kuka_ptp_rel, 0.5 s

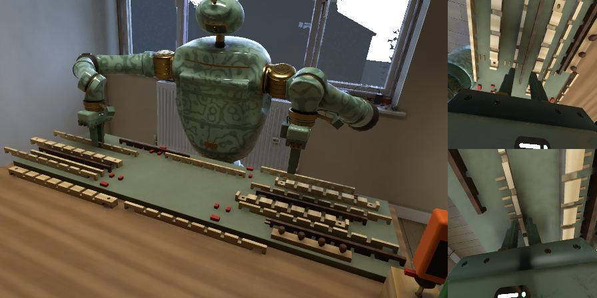R joints 94 71 -85 123 -130 105 -71, 447 -318 813, 0 0 -100, 100 0 0, 19. L joints 79 67 -47 112 143 -143 7, 480 365 904, 0 0 -100, 100 0 0, 30. Torso joints 185. Base. Camera 1196 416 1231, -87 -30 -39, -36 93 8

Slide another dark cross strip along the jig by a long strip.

R: PTP_REL {A1 3.88, A2 -5.50, A3 2.85, A4 6.91, A5 0.56, A6 7.88, A7 8.21}
R: GRIP(21.8)
